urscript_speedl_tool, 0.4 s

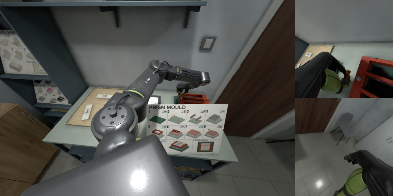R 435 224 -302, 0 100 0, 91 0 42, 96, tips 15 -12 123, 21 106 124, 4 106 125, -13 107 122, -28 104 102. L 258 500 574, -1 100 0, 66 0 -75, 3, tips 16 -34 124, 17 -59 126, 7 -45 63, -10 -43 56, -22 -42 51. Base. Head 66 43. Camera 1435, 0 68 73, 100 0 0

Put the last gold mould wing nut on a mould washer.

speedl(in_tool([0.000, 0.002, 0.001, 0.00, 0.00, 0.00]), a=5) # right
rq_move(0) # right
set_thumb([0.000, 0.000, 0.000]) # right
set_index([0.000, 0.000, 0.000]) # right
set_middle([0.000, 0.000, 0.000]) # right
set_ring([0.000, 0.000, 0.000]) # right
set_little([0.000, 0.000, 0.000]) # right
speedl(in_tool([0.016, 0.006, 0.011, 0.03, 0.00, 0.00]), a=5) # left
rq_move(255) # left
set_thumb([0.000, 0.000, 0.000]) # left
set_index([0.000, 0.000, 0.000]) # left
set_middle([0.000, 0.000, 0.000]) # left
set_ring([0.000, 0.000, 0.000]) # left
set_little([0.000, 0.000, 0.000]) # left
set_base([0.000, 0.001, 0.001])
set_head([0.00, 0.00])
